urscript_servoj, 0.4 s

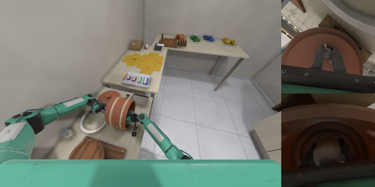R joints 11 0 -38 80 83 -42 121, 499 184 81, 19 96 -18, -90 25 37, 49. L joints 52 45 -84 61 142 -86 91, 521 261 83, -44 -82 -36, 83 -22 -51, 20. Torso joints 700. Base. Head 0 48. Camera 134 2 769, 67 0 -75, 0 -100 0
servoj([0.1912, 0.0055, -0.6637, 1.3980, 1.4479, -0.7371, 2.1170]) # right
rq_move(140) # right
servoj([0.9092, 0.7770, -1.4686, 1.0698, 2.4856, -1.5039, 1.5966]) # left
rq_move(209) # left
set_torso([0.700])
set_base([0.000, 0.000, 0.0000])
set_head([0.0002, 0.8381])

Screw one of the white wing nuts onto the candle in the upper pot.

servoj([0.1927, 0.0053, -0.6645, 1.3953, 1.4472, -0.7378, 2.1172]) # right
rq_move(164) # right
servoj([0.9559, 0.7889, -1.5616, 1.0839, 2.5449, -1.4653, 1.5361]) # left
rq_move(255) # left
set_torso([0.701])
set_base([0.000, 0.000, -0.0001])
